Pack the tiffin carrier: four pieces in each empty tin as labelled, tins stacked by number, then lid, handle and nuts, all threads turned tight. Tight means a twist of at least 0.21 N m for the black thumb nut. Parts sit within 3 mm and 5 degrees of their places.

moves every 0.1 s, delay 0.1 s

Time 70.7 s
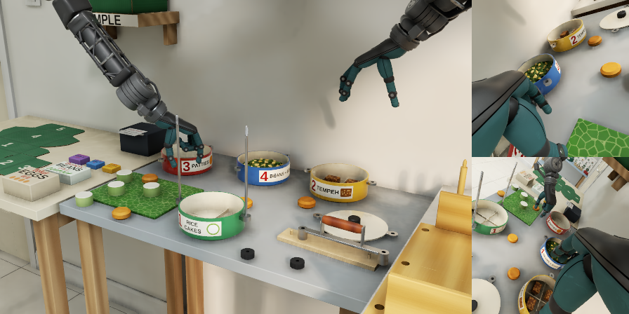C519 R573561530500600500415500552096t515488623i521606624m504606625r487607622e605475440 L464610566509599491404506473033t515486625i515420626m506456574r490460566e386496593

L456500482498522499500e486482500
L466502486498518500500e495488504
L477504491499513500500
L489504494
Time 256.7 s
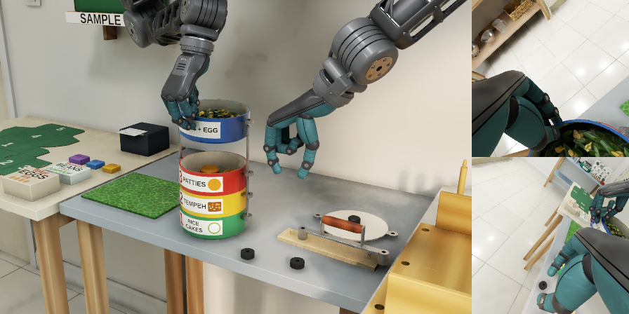C519 R521570445500600499415500552016t515525624i515569626m506543574r490541566e605457433 L476564497522594528559465572000t514462623i526452624m506449624r490457556e445523579

L500499500500499498500
L500500500499498497500i496509495
L500501500499498497500i497512494m498518489
L500502500499498497500
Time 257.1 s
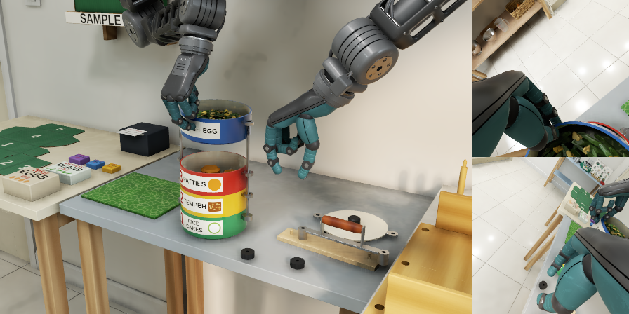C519 R521570445500600499415500552016t515525624i515569626m506543574r490541566e605457433 L476565497523594527558465574000t513461623i522450624m506448625r490457556e444523580

L500503500
L500503500t504465480i497510495
L500503499
L500504499
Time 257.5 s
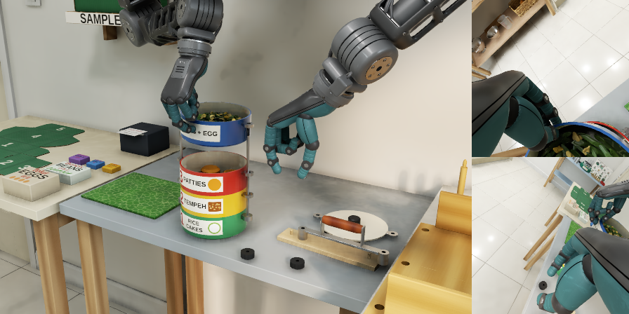C519 R521570445500600499415500552016t515525624i515569626m506543574r490541566e605457433 L476566497524594526556465575000t513462623i523451624m506449625r490457556e442522581

L500504500
L500504500
L500504500
L500504500
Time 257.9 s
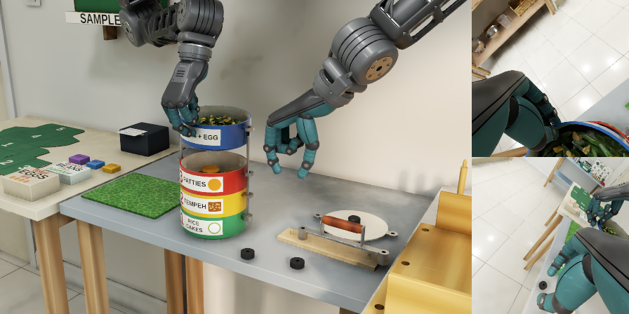C519 R521570445500600499415500552016t515525624i515569626m506543574r490541566e605457433 L476568497524594526556465575000t513461623i522450624m506449625r490457556e442522580

hold
L500500500
hold
hold
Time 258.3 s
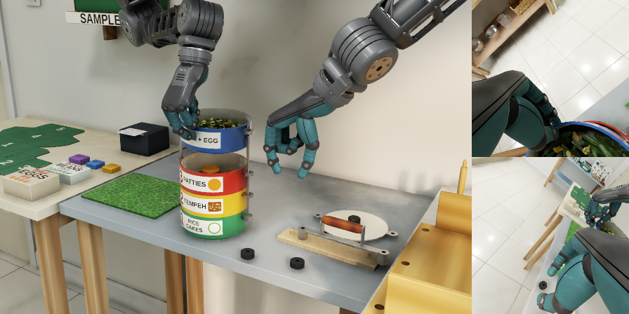C519 R521570445500600499415500552016t515525624i515569626m506543574r490541566e605457433 L476570497524594526556465575000t513461623i522450624m506449625r490457556e442522581

L500494500e498501498
L500488500
L500485500
L500486500
